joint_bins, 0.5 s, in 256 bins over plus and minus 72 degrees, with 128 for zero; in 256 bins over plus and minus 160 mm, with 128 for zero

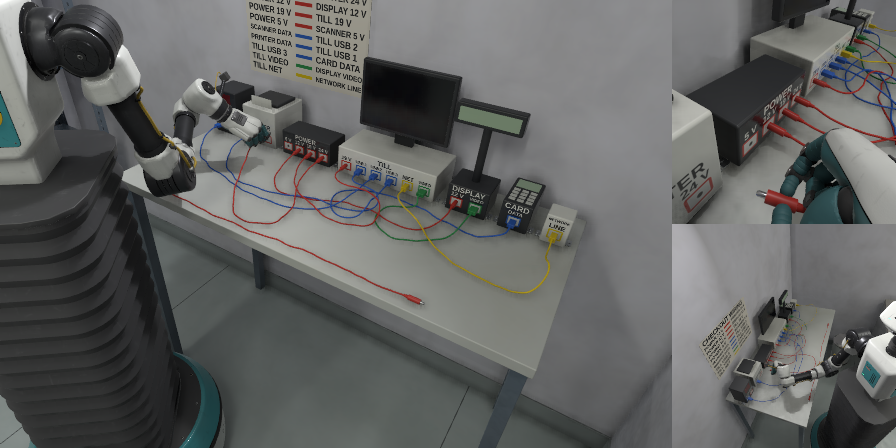R joints 10 13 92 -33 -95 120, 436 -444 60, 42 -21 -88, -45 -89 0, 1, tips 18 35 106, 19 56 107, 7 45 63, -10 42 56, -22 42 51. Torso joints 433. Base. Camera -871 -497 695, 80 -12 -59, -13 -99 3

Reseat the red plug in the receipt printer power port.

141 119 107 117 120 148 0 128 126 129 127 129 129 128 128 128 128 128 128 128 128 128 128 128 128 128
